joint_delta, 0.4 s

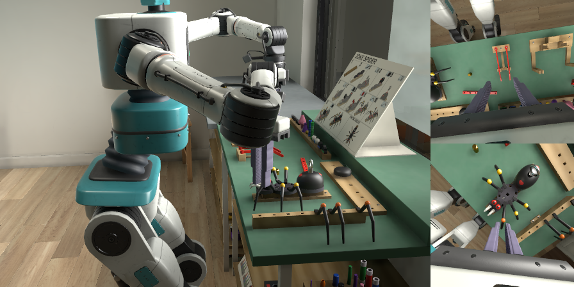R joints 69 51 -79 134 -104 95 39, 316 -177 79, 0 0 -100, 67 -74 0, 16. L joints 101 47 -102 115 -85 84 -113, 410 192 137, 0 0 -100, -2 100 0, 64. Torso joints 325. Base. Camera 161 -1146 497, 4 95 -31, 100 -5 -2

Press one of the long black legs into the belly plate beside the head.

R531471524479542527506494 L500500500499500500499500 B500500500
